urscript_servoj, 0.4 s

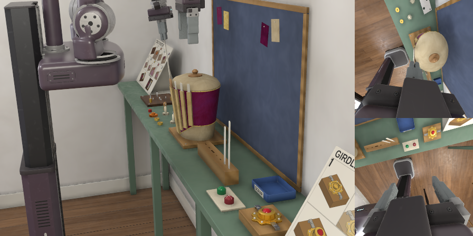R joints 15 2 -4 133 0 50 -15, 314 -258 525, 0 0 -100, 0 -100 0, 94. L joints 44 25 16 94 11 46 11, 381 454 429, 10 -10 -99, 89 -44 13, 1. Torso joints 934. Base. Camera -20 -1634 726, 20 93 -30, 98 -22 -3
servoj([0.2692, 0.0318, -0.0773, 2.3127, -0.0008, 0.8748, -0.2688]) # right
rq_move(0) # right
servoj([0.7665, 0.4365, 0.2828, 1.6355, 0.1960, 0.7965, 0.1995]) # left
rq_move(252) # left
set_torso([0.934])
set_base([0.000, 0.000, 0.0000])

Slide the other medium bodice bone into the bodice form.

servoj([0.7541, 0.4726, 0.3093, 1.6309, 0.2113, 0.7363, 0.1923]) # left
rq_move(254) # left
set_base([0.000, 0.000, -0.0001])
